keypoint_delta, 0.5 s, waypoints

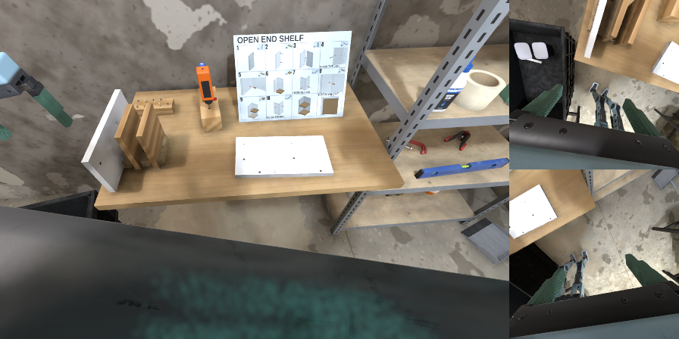R 419 194 272, 0 100 0, 99 0 -15, 110. L -417 301 327, 12 99 3, 98 -12 17, 110. Base. Head 9 53. Camera 628, 0 80 60, 100 0 0

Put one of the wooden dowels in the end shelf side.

R505501499499499505499501502 L557515545473519478467486508
